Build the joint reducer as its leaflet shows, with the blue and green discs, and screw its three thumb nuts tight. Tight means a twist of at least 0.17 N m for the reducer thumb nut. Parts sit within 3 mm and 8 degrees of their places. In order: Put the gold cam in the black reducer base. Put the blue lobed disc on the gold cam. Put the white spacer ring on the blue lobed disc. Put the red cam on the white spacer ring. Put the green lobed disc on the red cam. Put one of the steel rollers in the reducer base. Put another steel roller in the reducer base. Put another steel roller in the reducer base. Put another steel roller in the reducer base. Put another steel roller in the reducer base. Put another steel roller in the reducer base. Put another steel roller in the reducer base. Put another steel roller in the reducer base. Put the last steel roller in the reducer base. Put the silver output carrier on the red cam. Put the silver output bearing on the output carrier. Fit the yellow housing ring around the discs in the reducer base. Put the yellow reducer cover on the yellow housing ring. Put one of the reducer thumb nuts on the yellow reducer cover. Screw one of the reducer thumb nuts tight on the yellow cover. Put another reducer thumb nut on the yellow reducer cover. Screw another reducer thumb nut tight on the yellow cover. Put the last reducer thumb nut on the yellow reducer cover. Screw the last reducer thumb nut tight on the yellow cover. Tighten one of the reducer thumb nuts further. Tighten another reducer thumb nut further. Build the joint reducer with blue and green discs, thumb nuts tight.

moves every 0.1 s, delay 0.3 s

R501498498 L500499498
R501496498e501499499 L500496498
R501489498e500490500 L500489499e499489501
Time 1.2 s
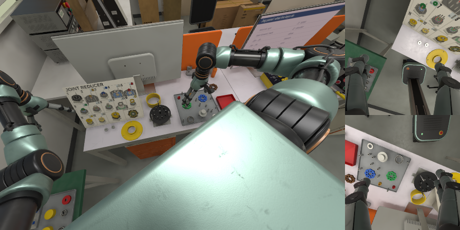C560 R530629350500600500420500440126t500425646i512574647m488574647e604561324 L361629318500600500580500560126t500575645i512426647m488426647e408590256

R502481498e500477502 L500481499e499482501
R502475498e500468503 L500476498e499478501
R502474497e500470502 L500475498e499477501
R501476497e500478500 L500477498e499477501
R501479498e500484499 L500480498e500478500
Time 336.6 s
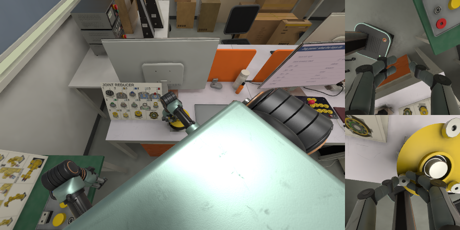C560 R496687346503600501598497521012t500485645i512514646m488515646e542628282 L409669257500600500416500554024t500521645i512481647m488480646e458628196

Rt500498500i500502500m500501500
Rt500498500i500503500m500503500
Rt500498499i500504499m500504499
R500499499
Ri500502500m500502500
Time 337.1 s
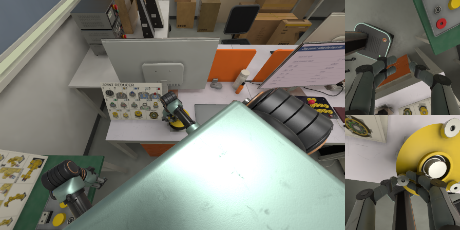C560 R496686346503600501598497521017t500482645i512516647m488516647e543628282 L409669257500600500416500554024t500521645i512481647m488480646e458628196

hold
Rt500499501i500501501m500501501
Ri500501500
Rt500498501i500501500m500501500
R500498499i500501500
R501495499500488500500t500497500i500503500m500502500
R501490499500469500500t500498500
R503487498500456500500
R505488498500452500500
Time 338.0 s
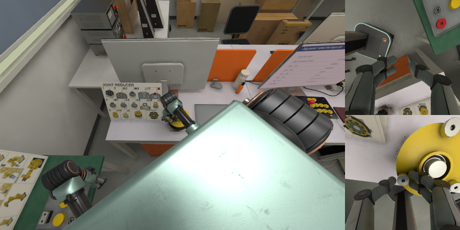C560 R496686346503600501598497521025t500479645i512520646m488520647e542628282 L409669257500600500416500554024t500521645i512481647m488480646e457628197

R512491498500452500500
R521494499500453500500
R530496499500452499500
R535497499500452500500
R537499498500453500500
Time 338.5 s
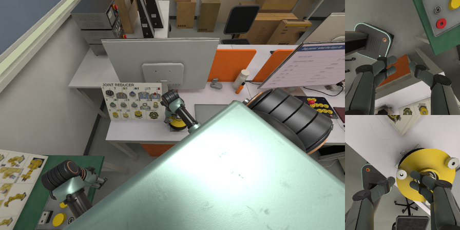C560 R499681346501600503558497582029t500477645i512523646m488522647e546628281 L409669258500600500416500554024t500521645i512481647m488480646e458628197

R538500498500452500500
R534500499500452500500
R528501500500453500500
R520503499500452499500
R510505499500453499500
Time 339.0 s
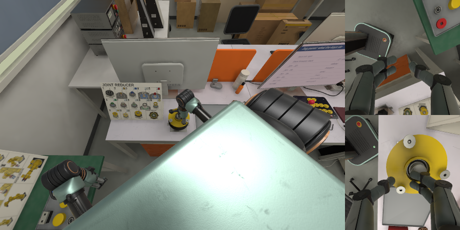C560 R517680345499600503472496596029t500477645i512523646m488522647e570624284 L409669257500600500416500554024t500521645i512481647m488480646e457628197

R503507500500453500500
R501509500500454500500t500501500m500499500
R500509500500452500500t500505500i500496500m500495500
R500507500500453500500
R500504500500465500500t500505500i500496500m500495500
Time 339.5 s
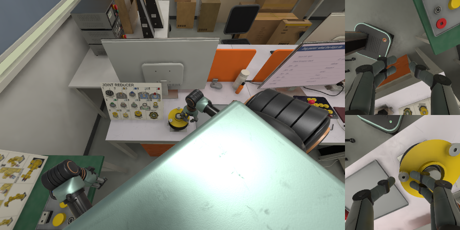C560 R525683346497600501408497538029t500477645i512523646m488522647e581618287 L409669258500600500416500554024t500521645i512481647m488480646e457628197

R500501500500485500500t500505500i500496500m500495500
Rt500505500i500496500m500499500
R501499498t500499500i500496500m500501500
Rt500502499i500499500m500498499
R500499498501510500500t500513495i500492497m500488496
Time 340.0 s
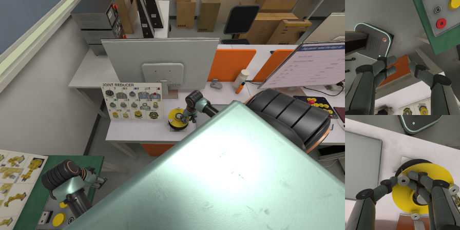C560 R525686346497600499404497472018t500482646i512518646m488517647e579619287 L409669258500600500416500554024t500521645i512481647m488480646e457628197

R500499498501526500500t500524489i500484493m500480492
R501499498500537500500t500529484i500479490m500476489
R500499498500540500500i500480491
R500499498500541500500t500527485m500476489
R499498498500541500500t500521490i500484494m500480492
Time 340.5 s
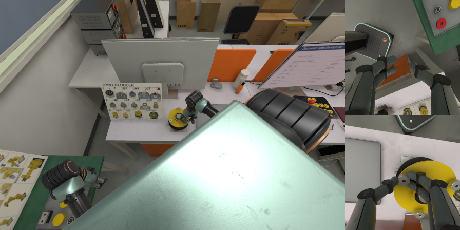C560 R526687346497600500401497490013t500485645i512515646m488516647e580619286 L409669257500600500416500554024t500521645i512481647m488480646e457628197

R499499498500537500500t500518491i500486494m500482493
R500499499500533500500
R500498499500530500500t500520490i500485494m500481492
R500499499500529500500t500523488i500483493m500479491
R500499499501530500500t500526486i500481492m500477490
